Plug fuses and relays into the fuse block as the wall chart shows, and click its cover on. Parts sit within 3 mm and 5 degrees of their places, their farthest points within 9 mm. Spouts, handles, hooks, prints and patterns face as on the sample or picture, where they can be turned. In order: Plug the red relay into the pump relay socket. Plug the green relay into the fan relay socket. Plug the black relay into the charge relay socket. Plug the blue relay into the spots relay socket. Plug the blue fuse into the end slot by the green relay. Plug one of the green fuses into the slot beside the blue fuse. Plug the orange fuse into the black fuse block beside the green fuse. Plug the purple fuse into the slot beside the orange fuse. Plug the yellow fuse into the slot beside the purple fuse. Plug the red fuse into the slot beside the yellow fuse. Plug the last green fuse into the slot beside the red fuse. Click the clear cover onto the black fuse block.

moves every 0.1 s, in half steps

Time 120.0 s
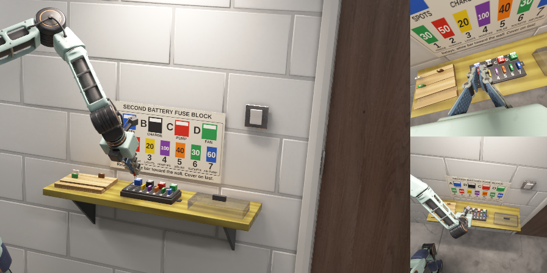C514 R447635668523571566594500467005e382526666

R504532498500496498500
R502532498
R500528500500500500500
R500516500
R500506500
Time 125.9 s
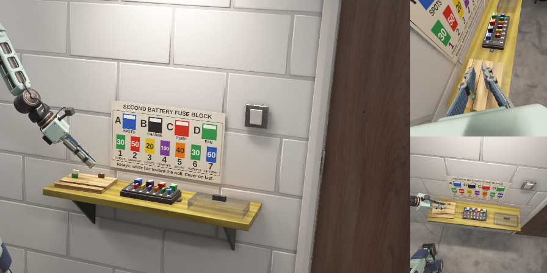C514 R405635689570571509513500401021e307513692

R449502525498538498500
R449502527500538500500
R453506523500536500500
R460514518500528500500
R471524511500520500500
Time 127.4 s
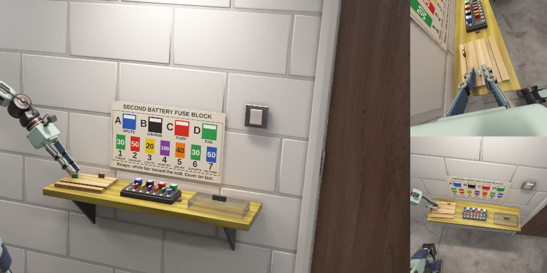C514 R390646696568571482474500403021e272545694

R500514500
hold
hold
R500500500500500500479
hold
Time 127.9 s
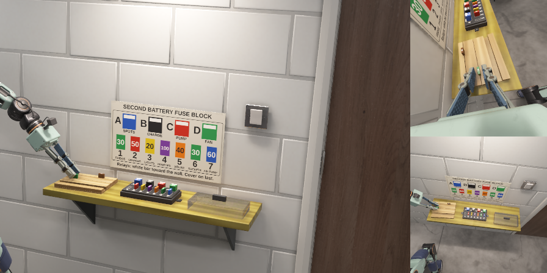C514 R390647696568571481474500403020e272546695

hold
hold
hold
hold
hold
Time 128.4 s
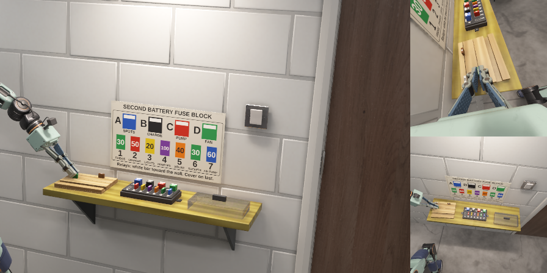C514 R390647696568570482474500403005e272546695

hold
R500486500
R500468500
R500448500e493468487
R504436498500496500500e496456483
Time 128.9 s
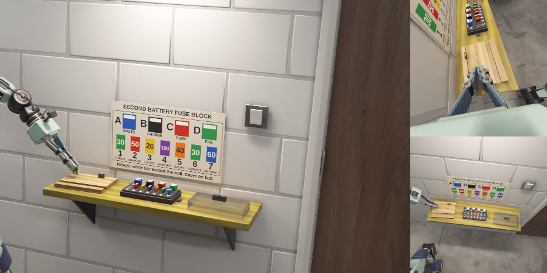C514 R390639696568571482475500403005e271541693

R521446490500484500500e523428488
R540466482500470500500e565408497
R549486477500464500500e604398501
R549494475500462498500e633400498
R547500479500462500500e646414491
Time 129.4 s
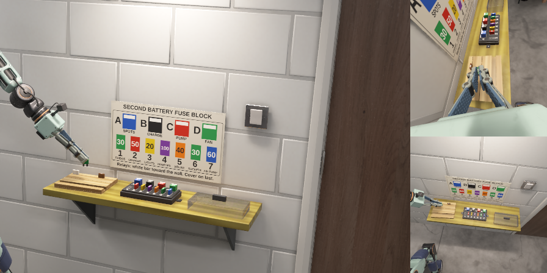C514 R401633691571571502504499400005e292518692

R547498479500462500500e647434483
R546498481500460500500
R546498481502460500500
R547500479502462502500
R547500477500462502500
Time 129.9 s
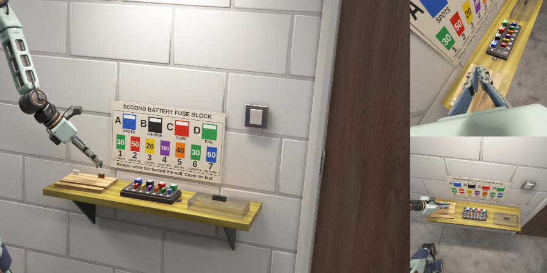C514 R414633685565571528539500408005e328506686

R547500475500460500500
R547500477500460500500
R547502477500462500500
R545500477500462500500e591510455
R543500476500462502500e585512455
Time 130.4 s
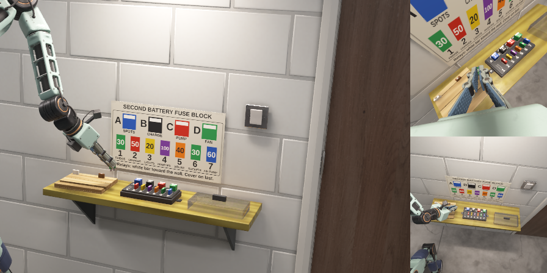C514 R426633678551571549570499428005e355508676

R545500477500462502500e577520460
R545502477500460500500
R543500476500462500500
R541500476500464500500
R536502480500468500500
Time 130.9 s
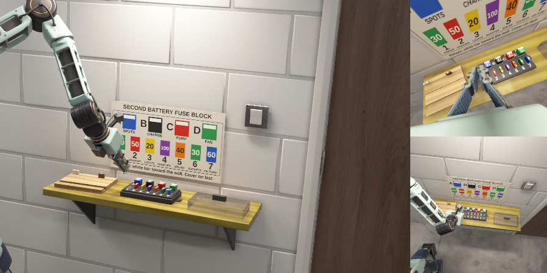C514 R438633672530571564591500458005e374515666

R528510485500476500500
R519518488500482498500
R511528493500490498500
R506532499
R502532500
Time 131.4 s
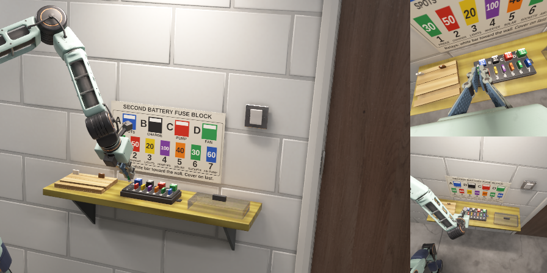C514 R442638670522571567595500469005e383524662

R500528500
R500516500500500500500
hold
hold
R500502500
R500504500
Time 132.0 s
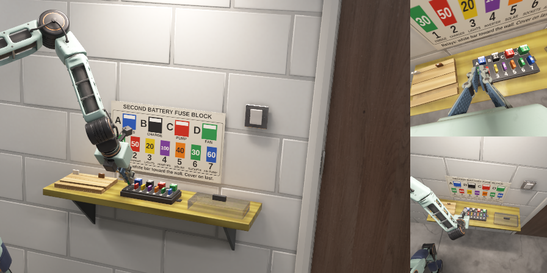C514 R442643670522571567595500468005e384527663

R500506500
R500506500
R500506500
R500508500
R498512500
